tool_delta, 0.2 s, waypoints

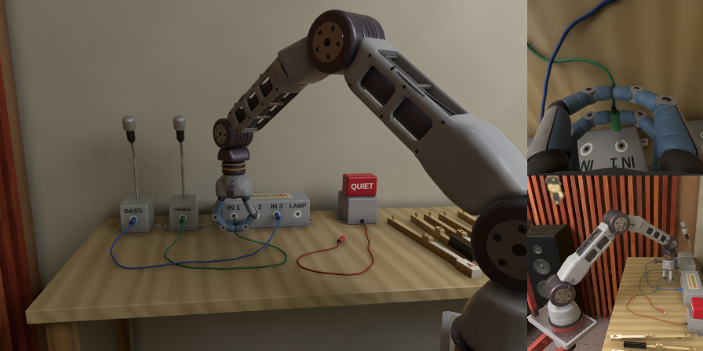R -74 367 998, 0 100 -2, -100 0 1, 0, tips 19 -9 131, 18 5 131, -18 12 129, -18 -12 129. Base. Camera 396, 0 22 98, 100 0 0

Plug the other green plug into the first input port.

R497501500500500499500t499518486i500474477m500475483r500526482 B500500500
